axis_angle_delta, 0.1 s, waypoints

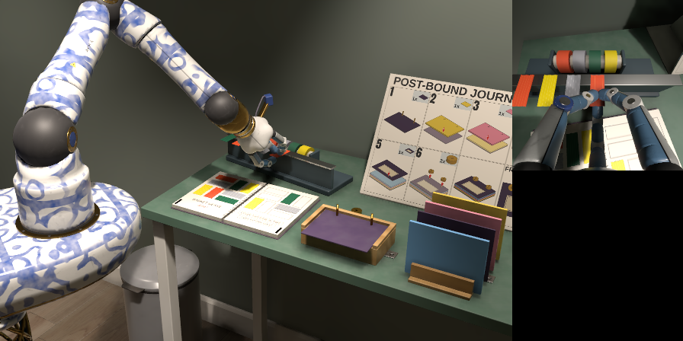R 623 106 87, 70 25 -67, -3 -93 -37, 7, tips 0 -7 147, 8 5 147, -16 9 147. Base. Camera -172 -1185 762, 45 78 -43, 86 -50 -1

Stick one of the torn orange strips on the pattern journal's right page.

position: 0.0 0.0 0.2; gripper: 0.0; thumb: 0.0 0.3 0.0; index: -0.4 -0.3 0.0; middle: 0.6 -0.4 0.0
base: 0.0 0.0 0.0
